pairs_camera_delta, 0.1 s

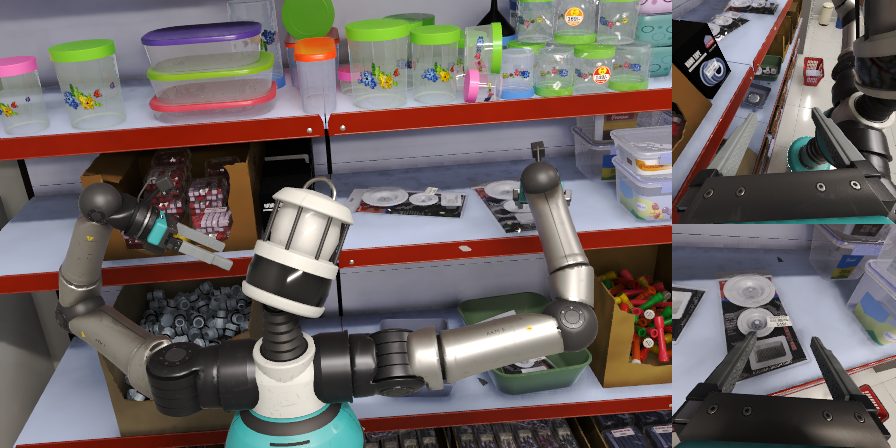R 442 -43 1410, 31 16 94, 95 2 -32, 80. L -209 55 1202, 82 40 42, 30 32 -90, 80. Camera 1768, -7 -90 -43

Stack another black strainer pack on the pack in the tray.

R: position x=-15 y=-9 z=+18 rotation rx=+0.4 ry=-3.3 rz=-0.2 | L: position x=+0 y=+0 z=+0
